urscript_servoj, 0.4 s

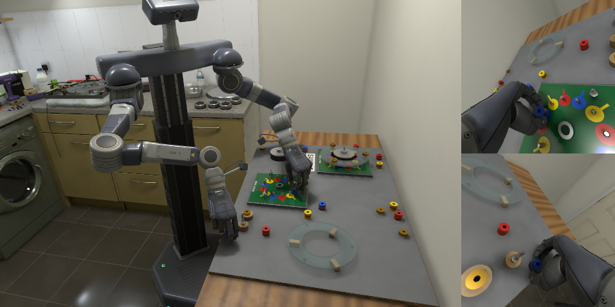R joints 22 75 -102 87 37 -73 88, 553 -65 33, 0 0 -100, 98 -18 0, 33, tips 15 24 124, 23 72 125, 6 72 124, -10 40 65, -21 39 59. L joints 70 57 -93 109 35 -69 40, 487 243 56, 0 -1 -100, -100 0 0, 18, tips 15 -29 124, 24 -62 126, 6 -62 125, -10 -41 61, -22 -40 55. Torso joints 614. Base. Camera 1269 -397 707, -80 40 -45, 47 88 -6
servoj([0.3890, 1.3159, -1.7878, 1.5150, 0.6538, -1.2666, 1.5405]) # right
rq_move(168) # right
set_thumb([0.015, 0.024, 0.124]) # right
set_index([0.023, 0.072, 0.125]) # right
set_middle([0.006, 0.072, 0.124]) # right
set_ring([-0.010, 0.040, 0.065]) # right
set_little([-0.021, 0.039, 0.059]) # right
servoj([1.2214, 0.9902, -1.6172, 1.9068, 0.6044, -1.1999, 0.7042]) # left
rq_move(207) # left
set_thumb([0.015, -0.029, 0.124]) # left
set_index([0.024, -0.062, 0.126]) # left
set_middle([0.006, -0.062, 0.125]) # left
set_ring([-0.010, -0.041, 0.061]) # left
set_little([-0.022, -0.040, 0.055]) # left
set_torso([0.614])
set_base([0.000, 0.000, 0.0000])

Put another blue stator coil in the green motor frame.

servoj([0.3860, 1.3074, -1.8007, 1.5048, 0.6446, -1.2536, 1.5470]) # right
rq_move(159) # right
set_thumb([0.015, 0.022, 0.125]) # right
set_middle([0.006, 0.072, 0.125]) # right
set_ring([-0.010, 0.040, 0.066]) # right
set_little([-0.021, 0.039, 0.060]) # right
servoj([1.2279, 0.9755, -1.6353, 1.8963, 0.5853, -1.1827, 0.7032]) # left
rq_move(251) # left
set_thumb([0.016, -0.038, 0.122]) # left
set_index([0.023, -0.056, 0.124]) # left
set_middle([0.006, -0.058, 0.124]) # left
set_ring([-0.010, -0.042, 0.058]) # left
set_little([-0.022, -0.041, 0.053]) # left
set_torso([0.613])
